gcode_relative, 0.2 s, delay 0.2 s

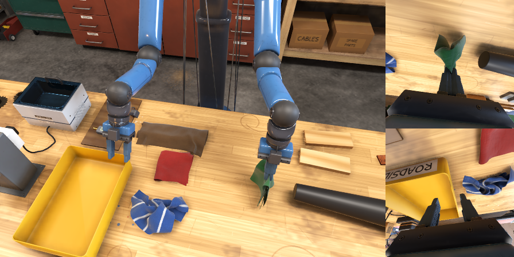R 720 -231 1016, 50 -6 -87, 10 100 -1, 48. L 723 271 1014, 34 -4 -94, 9 100 -1, 4. Camera 1181 131 1799, -61 -13 -78, -16 99 -4

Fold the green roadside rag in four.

T1 G91 G1 X0.1 Y0.0 Z0.0
T2 G91 G1 X0.0 Y0.0 Z0.0 A0.0 B0.0 C0.0 S1.5
